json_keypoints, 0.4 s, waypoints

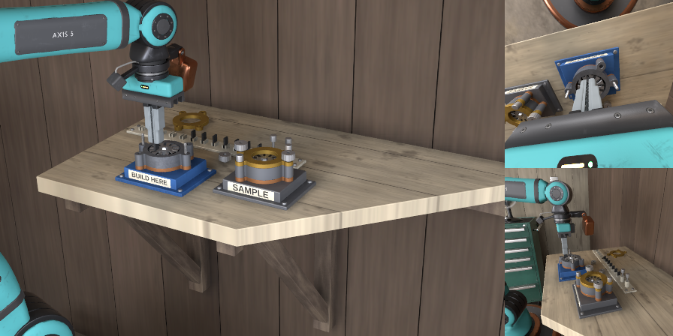R 356 -125 97, 0 0 -100, 8 100 0, 3. Camera -925 -918 712, 83 38 -42, 41 -91 -2
{"arm": {"points": [356.6, -125.1, 217.1, 355.4, -136.1, 97.1, 357.3, -113.4, 97.1]}}

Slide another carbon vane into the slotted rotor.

{"arm": {"points": [357.2, -126.0, 211.3, 356.1, -135.8, 91.3, 357.7, -115.9, 91.3]}}
